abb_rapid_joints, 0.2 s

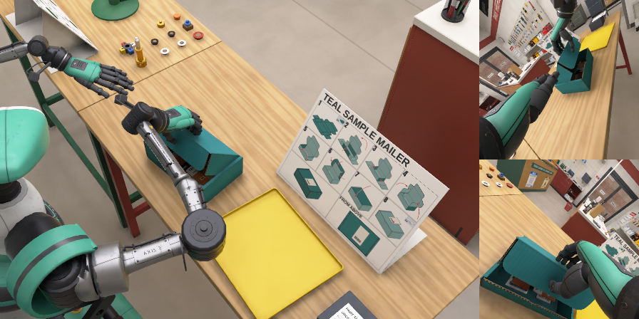R joints 101 30 -78 112 50 -91 75, 537 -6 986, 14 1 -99, 99 5 14, 43, tips 15 19 124, 21 77 125, 4 77 125, -12 75 122, -27 75 109. L joints 95 95 -76 120 123 -52 -37, 459 272 977, 15 -21 -97, -57 78 -26, 29, tips 55 -104 74, 26 -143 97, 4 -153 102, -18 -145 98, -40 -123 85. Torso joints 182. Base. Camera 20 -780 2048, 43 44 -79, 72 -69 0
T_ROB_R: MoveAbsJ [101.3,30.0,-77.9,112.1,49.9,-90.6,74.7], vmax, fine, tool0;
T_ROB_R: g_MoveTo 43.4;
T_ROB_R: Set_thumb [15.1,18.8,123.7];
T_ROB_R: Set_index [21.0,77.0,125.3];
T_ROB_R: Set_middle [3.9,77.4,124.7];
T_ROB_R: Set_ring [-12.5,74.6,121.6];
T_ROB_R: Set_little [-27.2,74.9,109.4];
T_ROB_L: MoveAbsJ [95.2,94.7,-75.9,119.5,122.9,-51.6,-37.4], vmax, fine, tool0;
T_ROB_L: g_MoveTo 29.0;
T_ROB_L: Set_thumb [55.1,-104.1,74.4];
T_ROB_L: Set_index [26.4,-143.4,97.1];
T_ROB_L: Set_middle [4.1,-152.9,101.8];
T_ROB_L: Set_ring [-17.6,-144.7,97.5];
T_ROB_L: Set_little [-39.7,-122.7,84.7];
Set_torso [182.1];
Set_base [0.0,0.0,0.0];

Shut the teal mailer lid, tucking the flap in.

T_ROB_R: MoveAbsJ [100.1,31.5,-80.2,116.6,42.9,-89.7,78.3], vmax, fine, tool0;
T_ROB_R: g_MoveTo 26.7;
T_ROB_R: Set_thumb [15.6,23.8,123.4];
T_ROB_R: Set_index [21.0,74.2,125.0];
T_ROB_R: Set_middle [3.9,75.4,124.7];
T_ROB_R: Set_ring [-12.5,73.8,121.6];
T_ROB_R: Set_little [-27.2,73.2,109.4];
T_ROB_L: MoveAbsJ [95.2,94.6,-75.9,119.4,122.9,-51.7,-37.4], vmax, fine, tool0;
T_ROB_L: g_MoveTo 28.7;
T_ROB_L: Set_index [26.5,-143.5,97.0];
T_ROB_L: Set_middle [4.0,-152.9,102.5];
T_ROB_L: Set_ring [-17.8,-144.8,97.5];
T_ROB_L: Set_little [-39.7,-123.5,84.8];
